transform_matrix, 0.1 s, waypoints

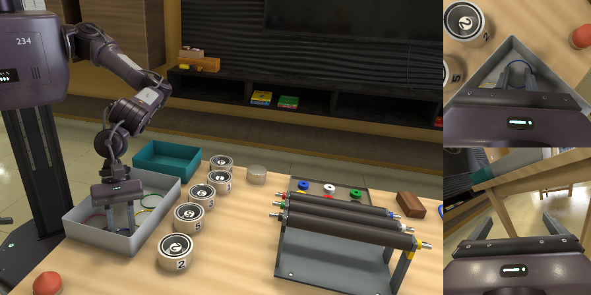R 398 -144 664, 37 93 -7, 90 -38 -21, 110. L 666 111 771, 50 -13 -86, -25 -97 0, 31. Camera 1235 -18 1283, -73 51 -46, 55 83 4
right matrix: 0.219 0.902 0.372 0.398 -0.014 -0.378 0.926 -0.144 0.976 -0.208 -0.070 0.664; gripper: 0.110
left matrix: 0.832 -0.247 0.497 0.666 -0.212 -0.969 -0.127 0.111 0.513 0.000 -0.859 0.771; gripper: 0.031

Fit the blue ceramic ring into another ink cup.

right matrix: 0.218 0.902 0.372 0.398 -0.014 -0.378 0.926 -0.144 0.976 -0.207 -0.070 0.664
left matrix: 0.828 -0.248 0.502 0.666 -0.215 -0.969 -0.124 0.111 0.517 -0.005 -0.856 0.772; gripper: 0.044
